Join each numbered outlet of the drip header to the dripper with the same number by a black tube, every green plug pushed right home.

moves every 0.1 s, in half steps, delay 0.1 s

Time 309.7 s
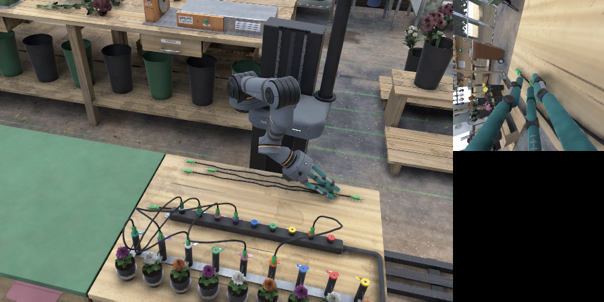C539 R604755508581557483454542421026e548655513

R495500482
R495502482
R497502482
R498502487499500502500
hold
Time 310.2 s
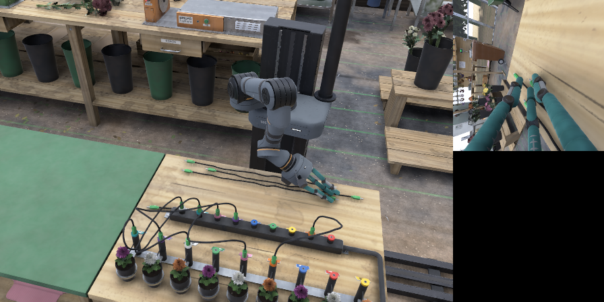C539 R603755504580557484454542421026e545654510

R501502504
R501502511
hold
hold
hold
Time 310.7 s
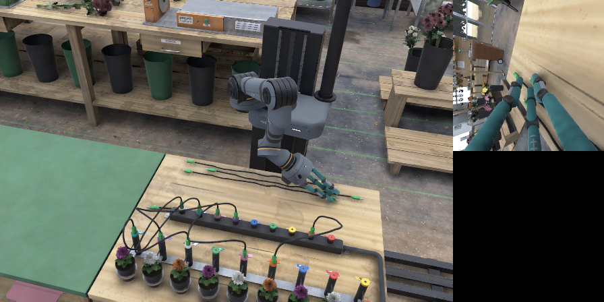C539 R603756505580557483454541421026e546654511

R497504501
R497508501
R497510501
R497510501
R497508501
hold
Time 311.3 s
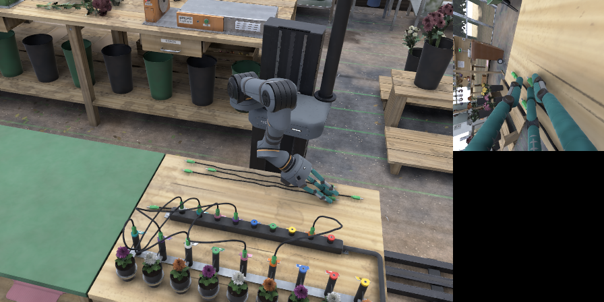C539 R603757505580557483454541421026e546656510

hold
R500504500502500501490
R500504500502500501490
R499504502499500502490
R501504503499500502478
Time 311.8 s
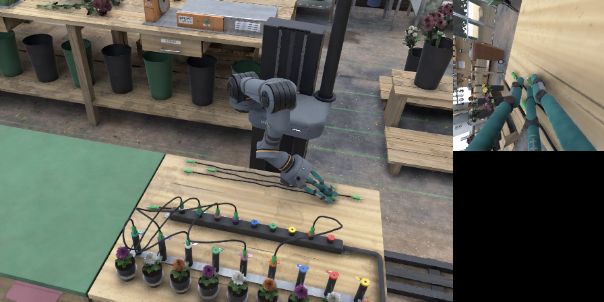C539 R603758505581557483454542421019e545657510

hold
R500500500
hold
hold
hold
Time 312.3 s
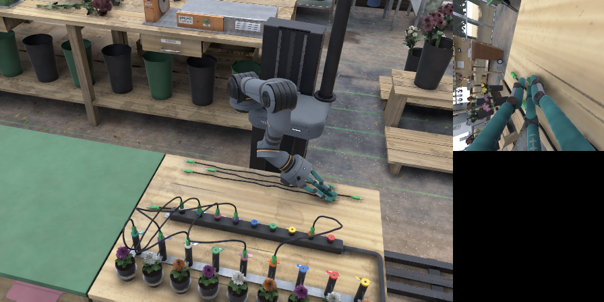C539 R603758505580557483454541421015e546657510

hold
R497490491503500505500e495474511
R494476479503498511500
R489460467505498518500
R487454460507498525500e494404538
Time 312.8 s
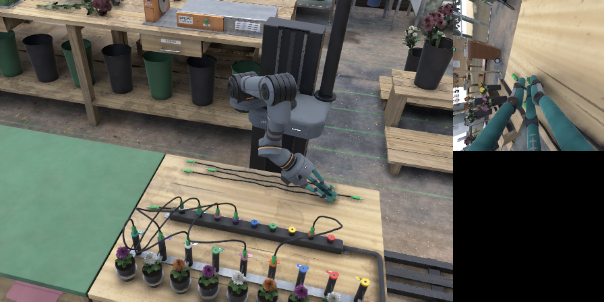C539 R602754502577562485453540422014e545652512

R485452460508496534500e502402549
R482454463507494538500
R482462469505492539500
R483470474505492539500
R483476480503490537500
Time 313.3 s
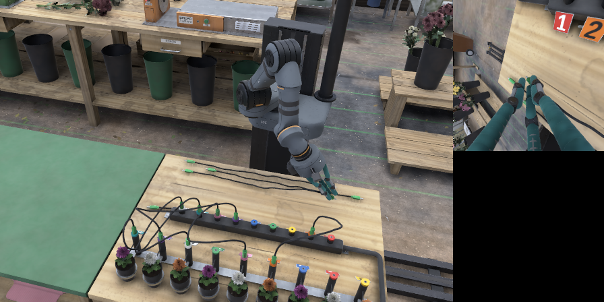C539 R597742493555583493446529421014e547628520

R484478483502488534500
R484480485502488534500
R482482484501488536500
R480482483501486538500
R476484482500484540500
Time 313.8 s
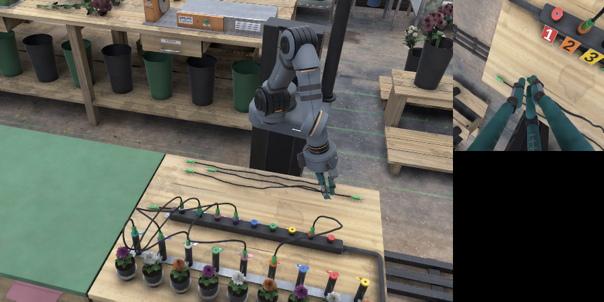C539 R593736488528596498448514416015e557620524

R474484482501482538500
R475484480499480537500
R473486479497478537500
R473486479498476535500
R473488479496476532500
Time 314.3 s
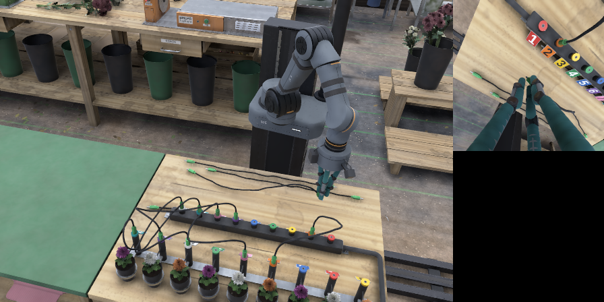C539 R587731482496600498462497408015e569620524

R472490477495474530500
R469492478495472530500
R469492478496472528500
R472492477494470525500
R472494475493468523500
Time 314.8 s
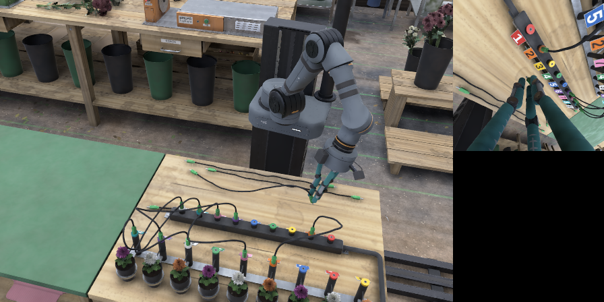C539 R579729476472595490488486402015e576621523

R470496474493468521500
R470498474494466519500
R468500473493466517500
R468502473491464514500
R468504473494464513500
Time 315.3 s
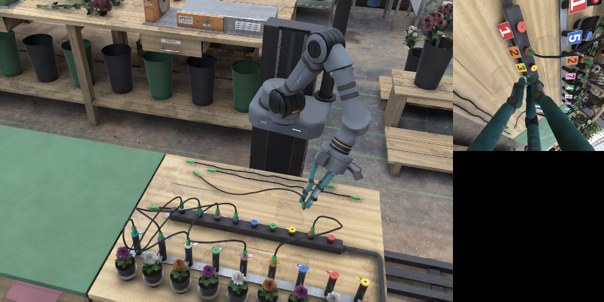C539 R571728469461588473522480404015e577621523

R469508472494464513500
R473520473495466511500
R479532475496470507500
R487534481497480503500
R495530490497488501500
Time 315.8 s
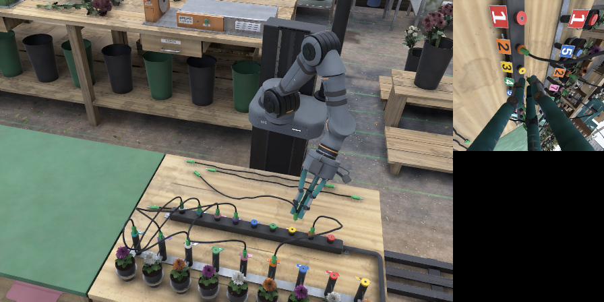C539 R564734461464583457551479417015e573622521

R499518496
R500506500500498500500
R498500499
hold
hold
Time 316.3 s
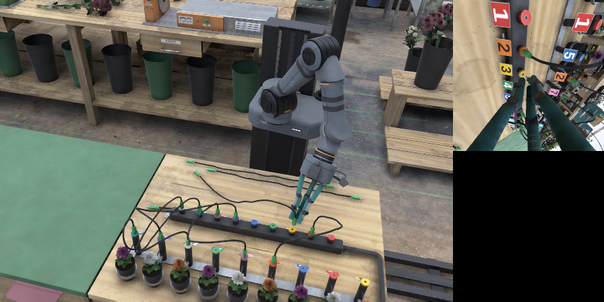C539 R564737461465582455554479419015e573625519

hold
hold
R499508502
R499516504
R499516504
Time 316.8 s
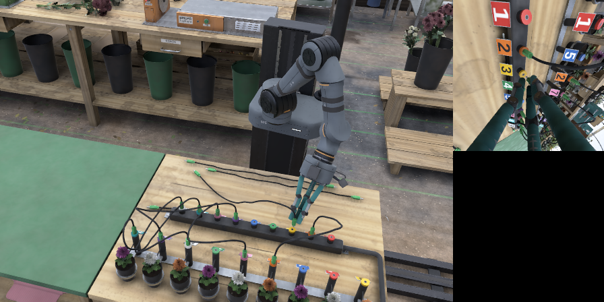C539 R563738461465582455554479419015e573625518

R499512502
R500512500
R500512500
R500512500
R500514500501500498500
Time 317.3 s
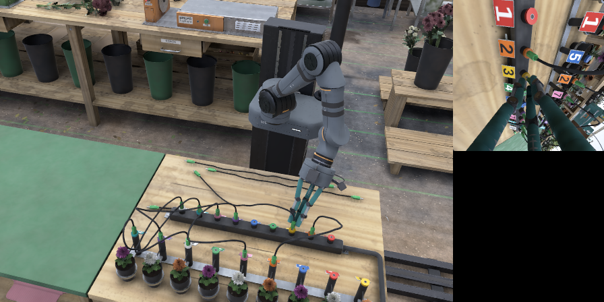C539 R563741461465582455554479419015e574627516

R500522500503500497500
R499528502507500498500
R497532501507498498500
R497536501509498497500
R497536501
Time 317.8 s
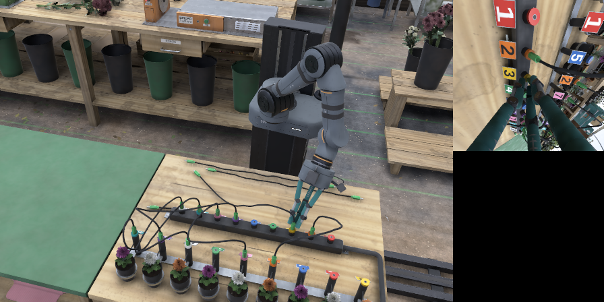C539 R563743461465582454554478419015e575629514

R497534501
R497534501509500497500
R497532501
R497522501507500498500
R498512499504500501500
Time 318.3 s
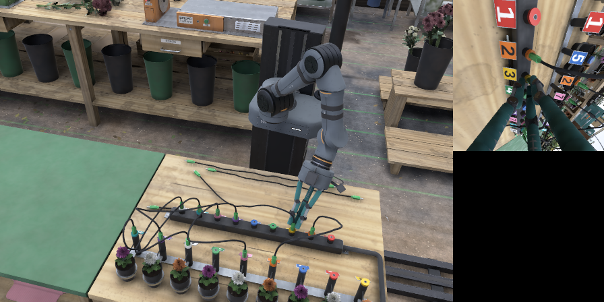C539 R563744461466582455554478419015e575629514

R500504500501500503500
R500498500499500502500
R500496500
R500496500499500502500
hold
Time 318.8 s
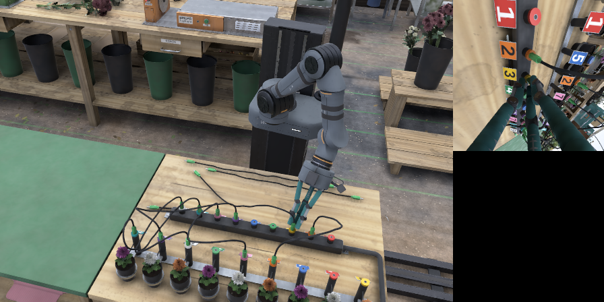C539 R563744461465582455554478419015e575629515

hold
R500498500499500502511
R500500500
hold
R500500500
R504490508
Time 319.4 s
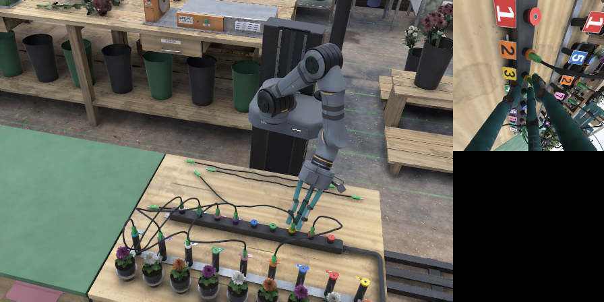C539 R563744461465582455554478419026e575629514

R507476517503498499500
R505460531508496500500
R498450541515494500500
R483452547523490501500
R468460549529486503500
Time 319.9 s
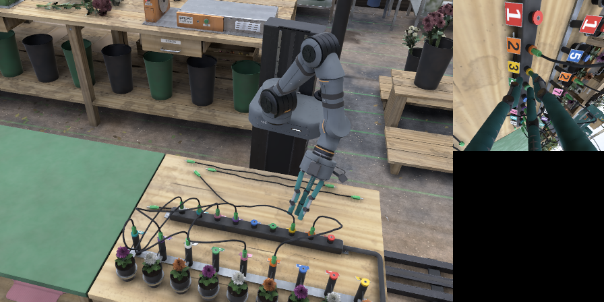C539 R564736467466584458557483419026e572622522

R459472546531484501500
R455480543534484500500
R452486540535484501500
R451488537535482501500
R449490536534482500500
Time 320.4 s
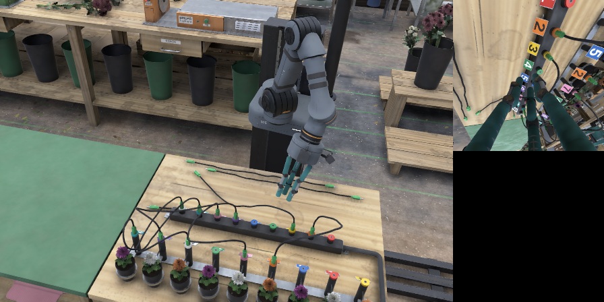C539 R554728479471593478568504427026e560616533

R449492536534482500500
R449494536533482502500
R449496535533482502500
R448498534533482502500
R445500535533482502500
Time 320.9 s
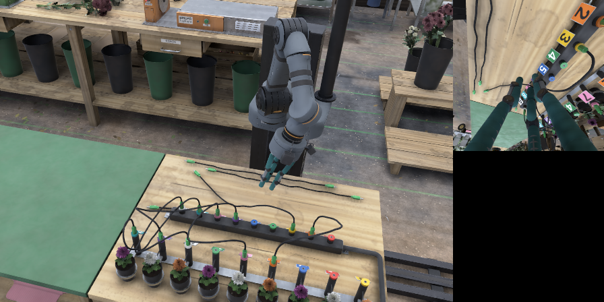C539 R539725489472596505580526446026e550617530

R445502535533484502500
R444504533533484502500
R444508533533482502500
R444510533533482502500
R442512532533482502500
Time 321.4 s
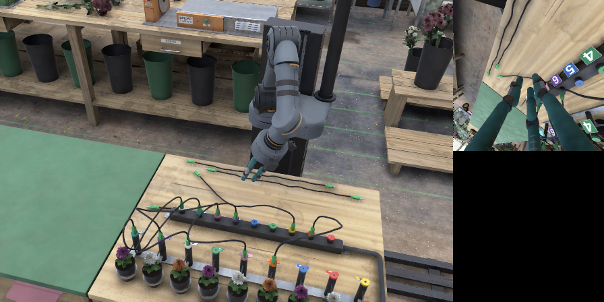C539 R524727499469591529587540470026e545621521

R441514530533482502500
R441518530533482502500
R439522529531482501500
R438526531531482501500
R436528530531482501500
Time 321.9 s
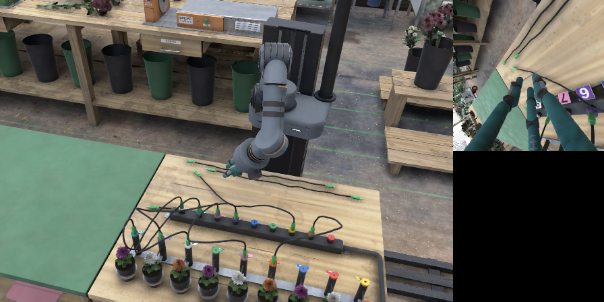C539 R509731506462580547589545495026e539628511

R436532530531482501500
R438538531531484501500
R447546536527484502500
R460550540523486501500
R477548539516490501500
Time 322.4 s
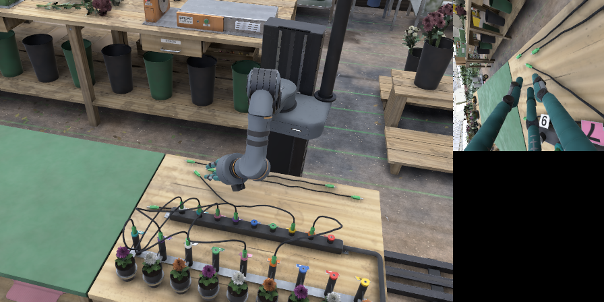C539 R493741515454563562588543522026e531642498

R490540532508494500500
R495530524504496499500
R498522518
hold
hold
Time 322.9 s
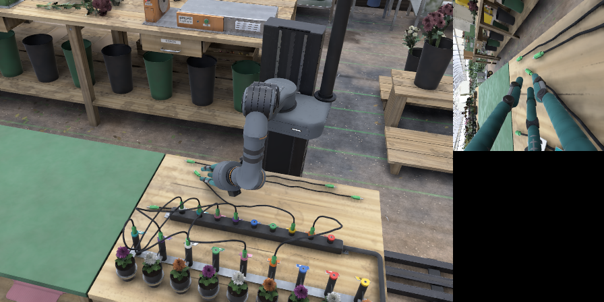C539 R489751524450557565586541531026e528652492

hold
R500500500500500500500
R499502502
R492504512
R484508524500498500500
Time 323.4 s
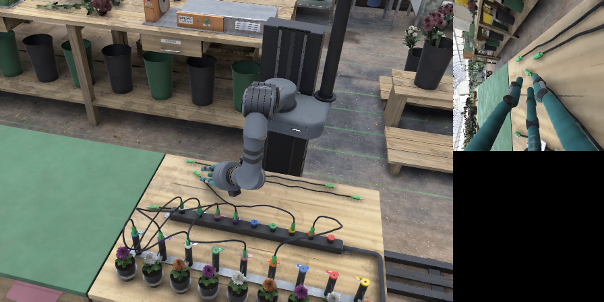C539 R489751524450557565586541531026e528652492

R476512537
R472514542
R477518533
R484520524
R489520515
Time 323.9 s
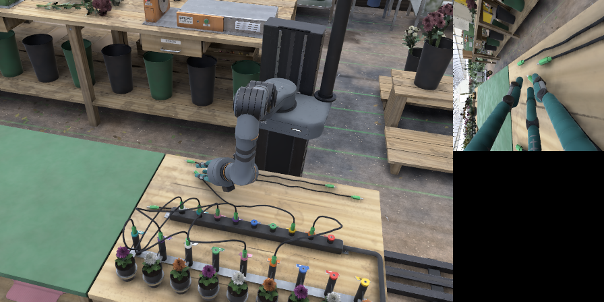C539 R483755532449557564586541531026e522654494

R490518512
R494512505
R497508503500500500490
R497508503500500500490
R497508503501498498490
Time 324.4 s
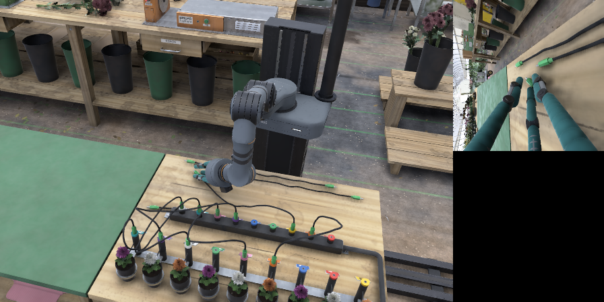C539 R482757534449557564585541531026e520657493

R495506503499498497490
R497504503500500500483
hold
hold
hold
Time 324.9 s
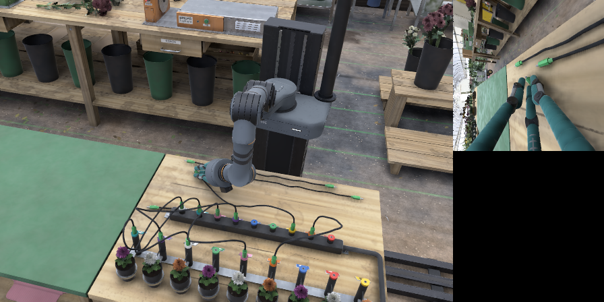C539 R482758535448557564585541532015e521657493

hold
hold
R500492492495500496500
R503480478492500493500
R507464463487502490500
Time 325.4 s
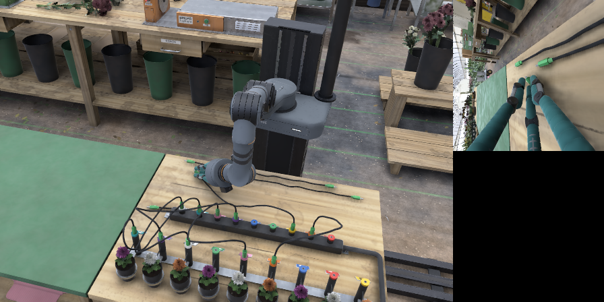C539 R482758534449558563586541532015e520656494

R512454447483502486500
R523446438479500485500
R534440431478500485500
R548440433478500483500
R558442434478500483500
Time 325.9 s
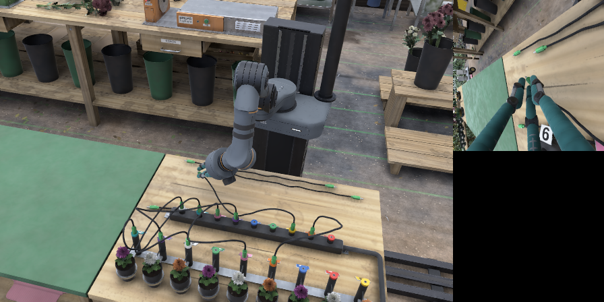C539 R487745519458574552591535525015e524636506

R564444436479500485500
R566444435479500485500
R568446435480502483500
R566446435480502483500
R566446435478500483500
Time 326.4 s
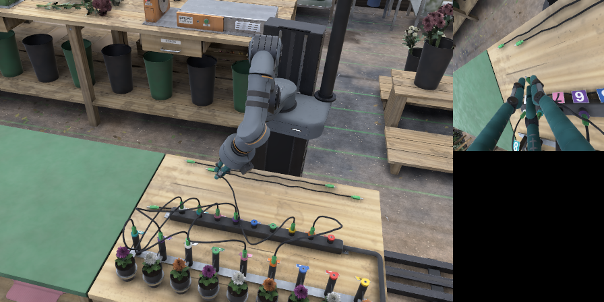C539 R504729502469589535595525519015e533623519

R568446435478500483500
R568446435480500483500
R569450433480500483500
R570456430478500483500
R570462430478500483500
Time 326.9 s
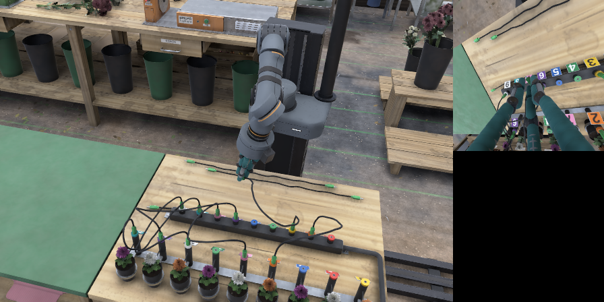C539 R522714484484597516598514515015e539619526

R573466428479500485500
R573474426479500485500
R576480425479500485500
R574484424478500485500
R574490424479500485500
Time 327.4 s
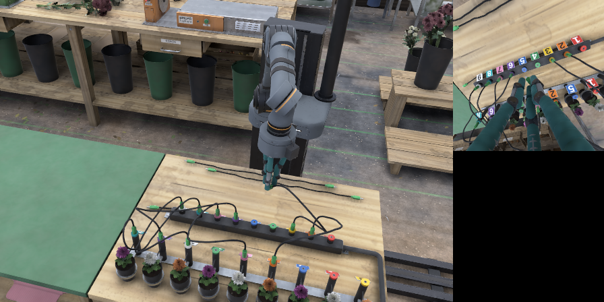C539 R542705464498600498599503514015e544619524

R573498426479500485500
R574504424479500485500
R573508426481500486500
R573512428483500486500
R571514428483500488500
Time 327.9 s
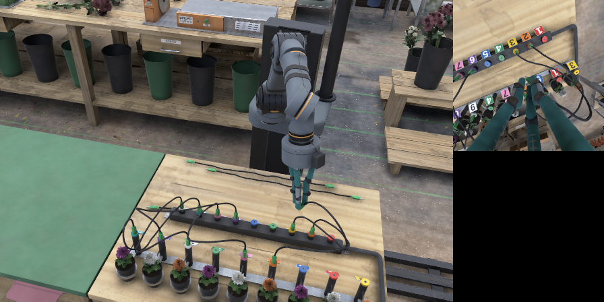C539 R562705445511598481599492514015e550623517

R571516426481500488500
R571516426481500488500
R571514428481500488500
R571514428483500488500
R571516428483500488500
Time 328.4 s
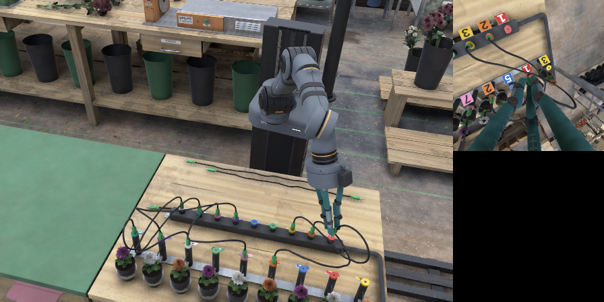C539 R581708425521592467597484516015e557629507

R571518428483500486500
R562528435483502488500
R550538448486502491500
R529546467491500495500
R514550483495500496500
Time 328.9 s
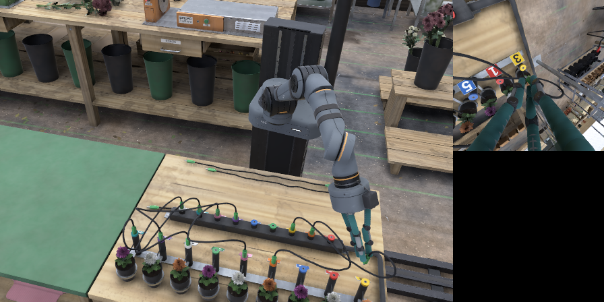C539 R599714408530584455595476519015e564638498

R502542494
R498530499
R497516501
hold
hold
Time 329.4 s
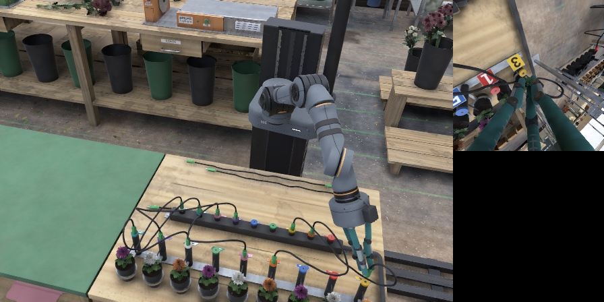C539 R600724406531583453595475519015e565642495

hold
R503506499
R503514499
R503516499499500497500
R500512500
R498510499
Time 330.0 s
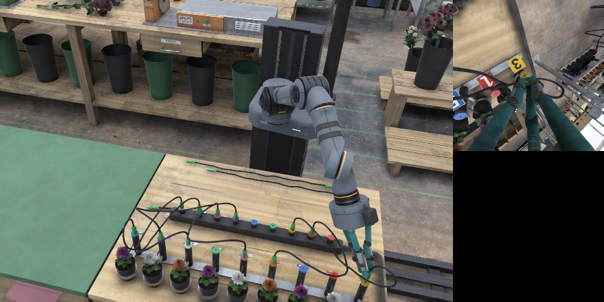C539 R601726406531582453595475519015e565643494

R498512499
R502518501501500503500
R501524504505500504500
R498534506507500504500
R498546508510500503500
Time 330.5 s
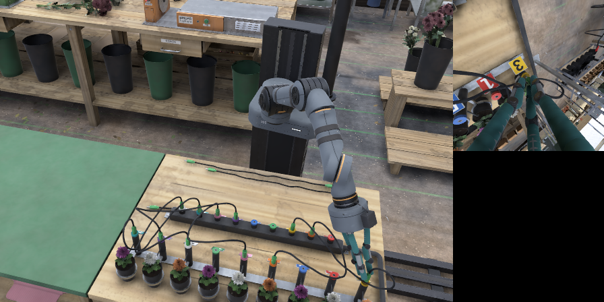C539 R601728406531582452595476519015e565645493

R497552510511500504500
R497562510513500504500
R497566510515500507500
R497568510
hold
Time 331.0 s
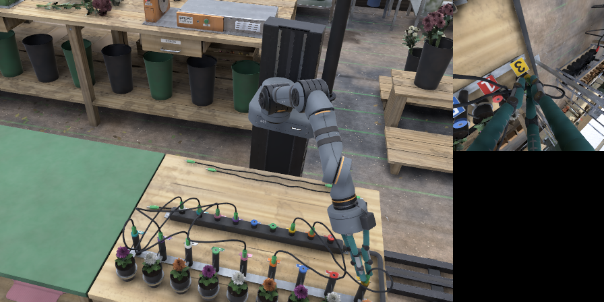C539 R601731406531583453595476519015e565646492

R498558508
R498542506511500504500
R499524502506500502500
R500508500503500499500
R501494498499500497500
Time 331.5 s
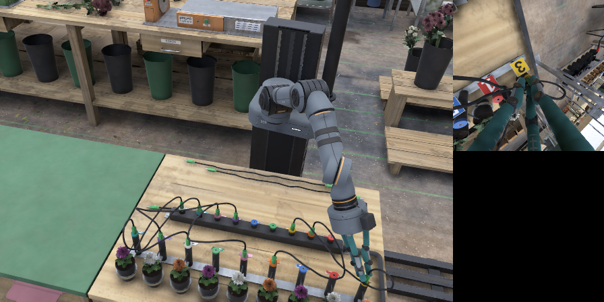C539 R601731406531582453595475519015e565646493

R501492498
hold
hold
R501494498498500499511
R501498498
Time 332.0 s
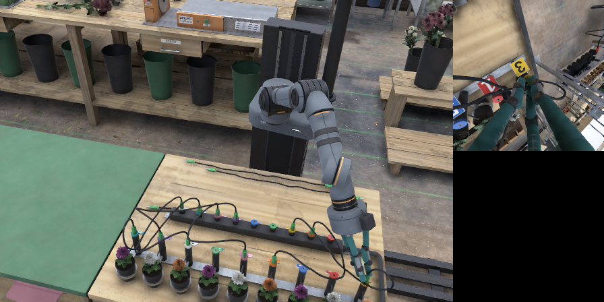C539 R601731406531583453595475519015e564645493

hold
R499504504
R495492509
R491478516
R484458524
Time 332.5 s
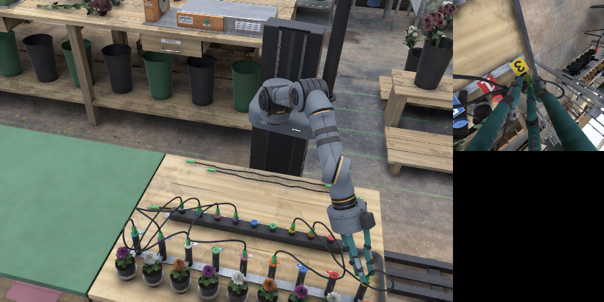C539 R600729406532582452595475519026e564644494

R477444535
R472428544502498501500
R466422550503498503500
R456428560506498508500
R450438568509496511500
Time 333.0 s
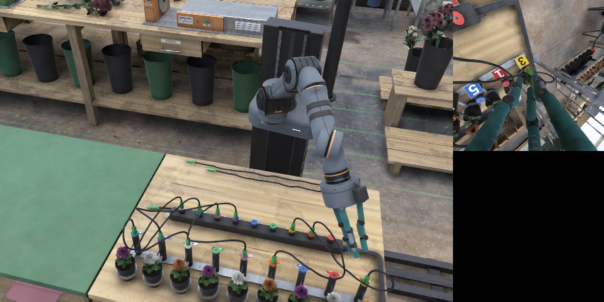C539 R594713416531582453595475520026e558632505

R443456575515494519500
R435474580519490525500
R437488583521490527500
R433494582522490530500
R432494584524490531500
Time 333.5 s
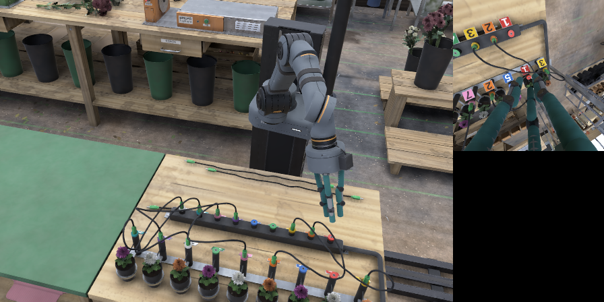C539 R579702436519591464596489524026e554622519

R435494582524488531500
R435498582524488531500
R435500582523490532500
R435504582523490532500
R437510583524490531500
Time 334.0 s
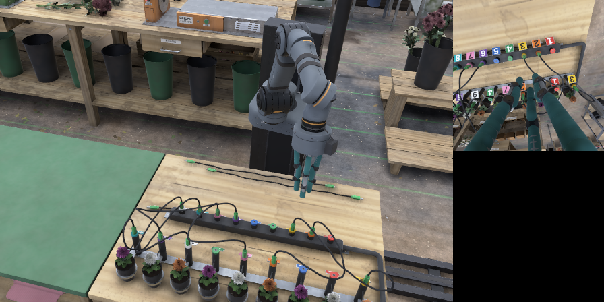C539 R561701458496599484594510534026e553618527

R434516584524488531500
R434522584522488530500
R435530582522490530500
R435536582522490530500e495498509
R438542579522490530500
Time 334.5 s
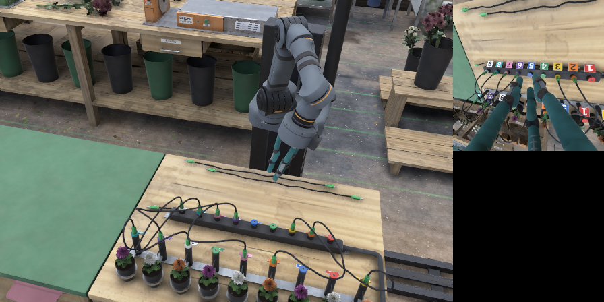C539 R544706480471596500585526546026e553616534

R438548577521490527500
R443552575519490527500
R446554573518492524500
R446556571518492524500
R446558571518492522500
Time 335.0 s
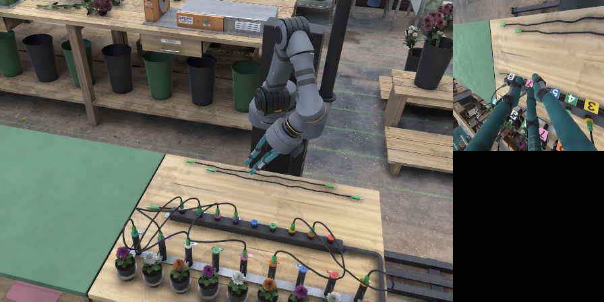C539 R528719501447584512572537559026e554616532

R447558569518490522500e515534446
R449556570516490522500e517550447
R449556570515492519500e524562449
R456556566514494517500e527570460
R470556562512496514500
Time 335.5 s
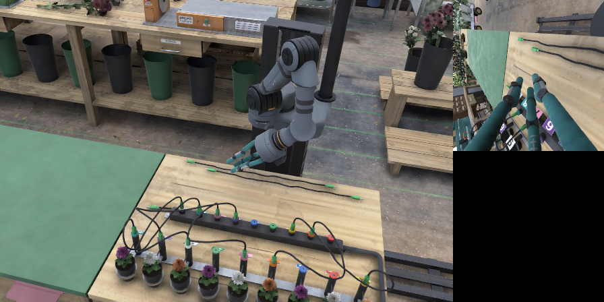C539 R513735520429567519558541571026e560628518

R480552559509496511500
R490546547506496506500
R494538538503498503500
R497528529502500501500
R500518519
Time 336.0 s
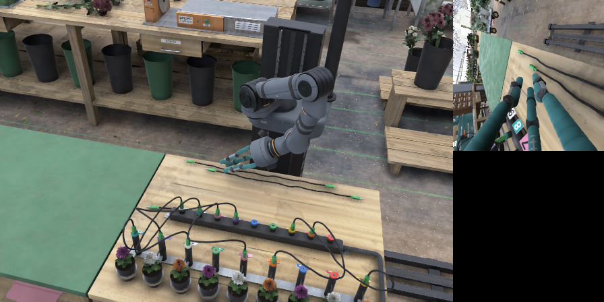C539 R508749535420557520549542576026e574650512

R501510509
hold
hold
hold
R487504507
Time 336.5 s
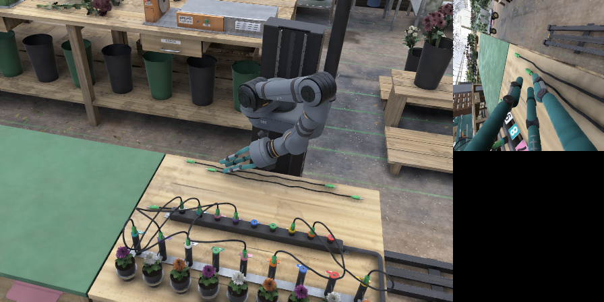C539 R508751537421558521550541576026e574651512

R473510513
R460514515502498501500
R455516515
R464518514
R474518509
